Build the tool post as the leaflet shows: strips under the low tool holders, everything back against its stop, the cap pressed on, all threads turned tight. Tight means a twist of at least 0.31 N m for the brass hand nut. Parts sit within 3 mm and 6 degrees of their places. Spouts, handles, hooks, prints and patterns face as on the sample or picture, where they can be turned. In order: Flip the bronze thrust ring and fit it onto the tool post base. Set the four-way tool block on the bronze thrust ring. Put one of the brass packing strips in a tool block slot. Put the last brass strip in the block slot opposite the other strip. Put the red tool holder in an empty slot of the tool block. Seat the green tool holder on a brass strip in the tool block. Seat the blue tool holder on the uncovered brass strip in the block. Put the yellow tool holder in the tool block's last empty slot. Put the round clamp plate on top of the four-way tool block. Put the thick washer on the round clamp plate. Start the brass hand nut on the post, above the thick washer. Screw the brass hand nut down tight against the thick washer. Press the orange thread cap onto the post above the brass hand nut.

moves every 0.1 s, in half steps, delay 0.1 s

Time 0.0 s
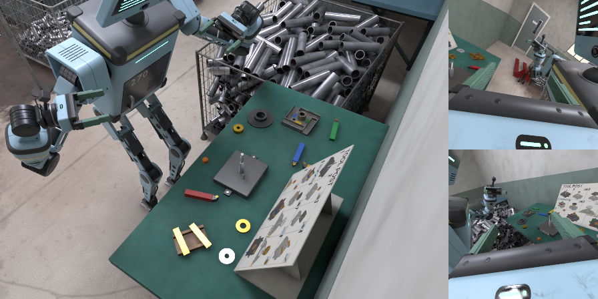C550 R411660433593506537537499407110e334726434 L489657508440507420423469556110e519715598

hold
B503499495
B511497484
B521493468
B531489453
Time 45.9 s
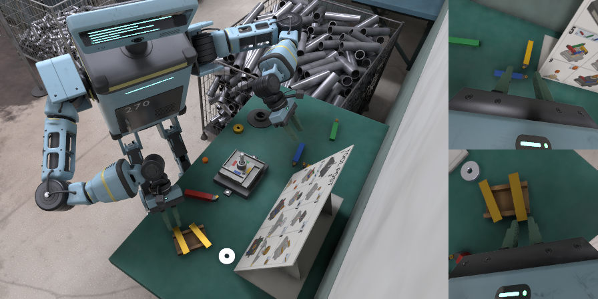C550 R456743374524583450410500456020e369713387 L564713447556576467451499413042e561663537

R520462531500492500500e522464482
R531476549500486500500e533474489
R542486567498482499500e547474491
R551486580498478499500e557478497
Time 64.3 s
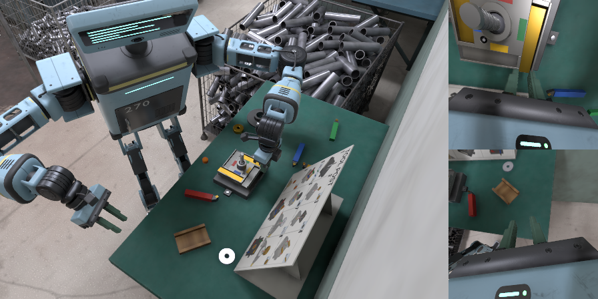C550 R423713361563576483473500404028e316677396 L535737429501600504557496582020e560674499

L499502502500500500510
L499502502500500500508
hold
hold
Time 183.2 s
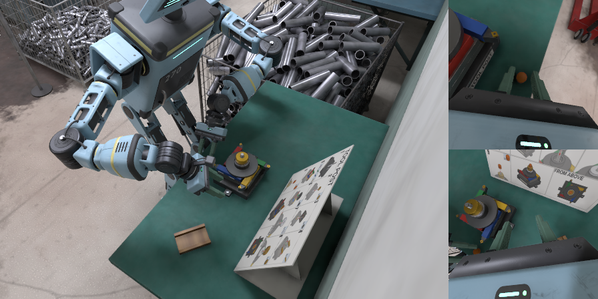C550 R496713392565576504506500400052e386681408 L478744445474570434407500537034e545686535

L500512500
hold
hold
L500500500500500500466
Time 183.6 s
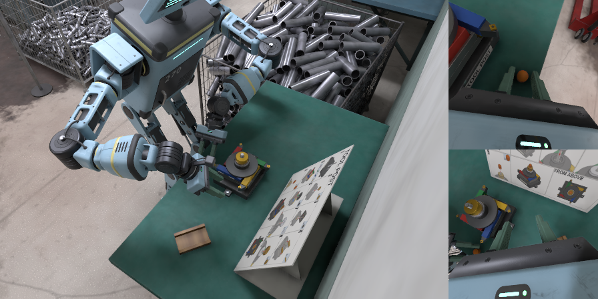C550 R496713392565576504506500400052e386681408 L478746445474570434407500537034e545688535

hold
hold
hold
hold
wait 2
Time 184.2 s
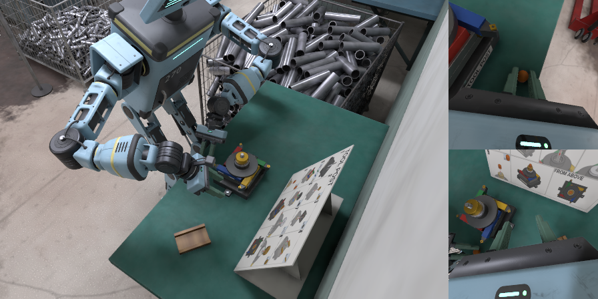C550 R496713392565576504506500400052e386681408 L478746445474570434407500537022e545688535

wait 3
L500490500
L500476500
L502454501
L505432497e508448500
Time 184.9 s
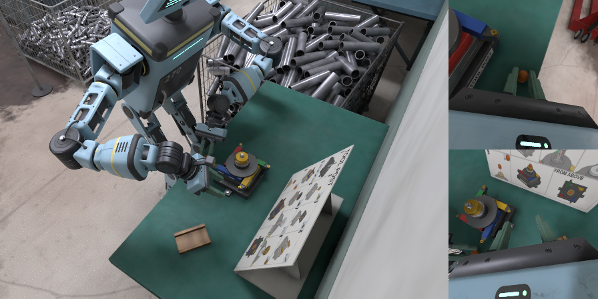C550 R496713392565576504506500400052e386681408 L478742445474570434407500537021e545686535

L517416491500496500500e508432500
L532408483500492500500e509428505
L554418473500488500500e510440509
L574432462500484500500e507450511
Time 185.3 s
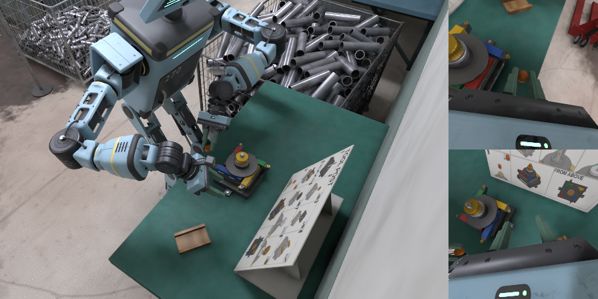C550 R496713392565576504506500400052e386681408 L483724443476570433406500533021e547673536

L589448456500482500500
L591454455500482500500
L584464459500482500500
L572468463498484499500
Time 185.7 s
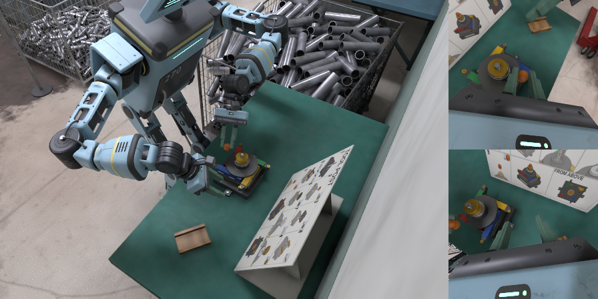C550 R496713392565576504506500400052e386681408 L502713433485570431402499520021e549665538

L552484472498488499500
L535500481500492500500
L517514491500496500500e497504495
L507520498e499502498
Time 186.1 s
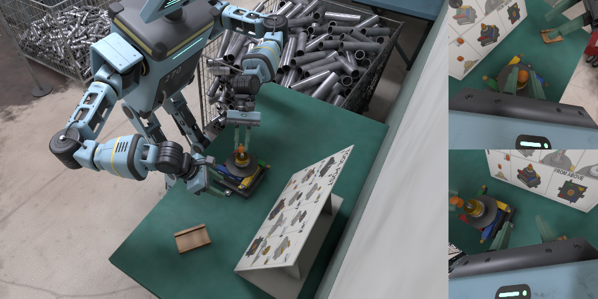C550 R496713392565576504506500400052e386681408 L512710428491570429401499512021e548665537

L500514500e500504500
hold
hold
hold
L500502500
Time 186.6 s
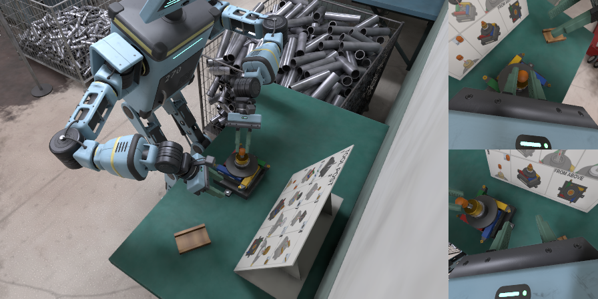C550 R496713392565576504506500400052e386681408 L512713428491570429401500512021e548665537

hold
L502504501
L500506500
L500510500
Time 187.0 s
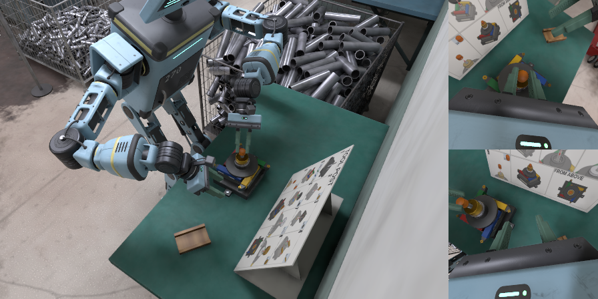C550 R496713392565576504506500400052e386681408 L512713428491570429401500512021e548665537

L500512500
L500512500
L500512500
L500512500
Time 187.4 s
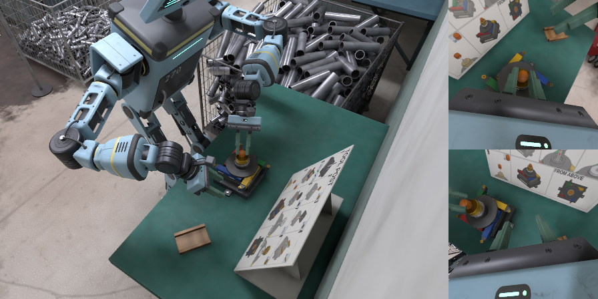C550 R496713392565576504506500400052e386681408 L512716428491570429401500512021e548667537

L500512500
L500514500
L500516500
hold
